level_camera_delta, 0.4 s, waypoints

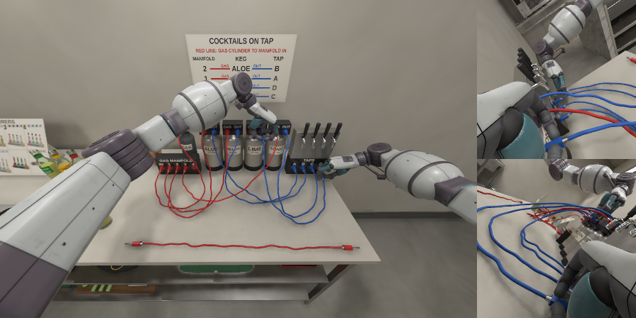R 424 570 589, -40 89 21, -91 -41 0, 1, tips 25 42 134, 28 70 136, 9 56 79. L 113 374 618, -1 100 -1, -100 -1 -1, 1, tips 24 -41 134, 28 -69 137, 9 -55 79. Base. Head 0 38. Camera 608, 0 61 79, 100 0 0

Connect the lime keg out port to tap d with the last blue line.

R500502506500500500499t503519491i503482489m500499501 L500494504501495500499t503480489i504520487m500500500 B500500500
